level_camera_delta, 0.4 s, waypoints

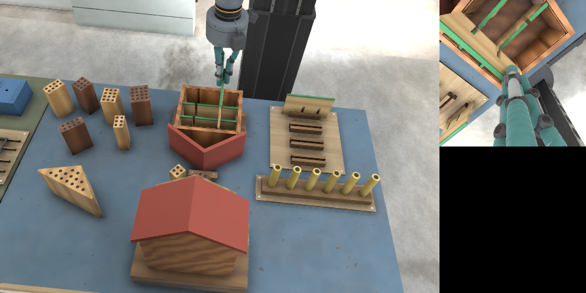R 48 691 720, 0 100 -5, -100 0 8, 10. Base. Camera 1666, 5 81 58, 100 -6 0

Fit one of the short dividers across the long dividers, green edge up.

R500508501501500500490 B500500500
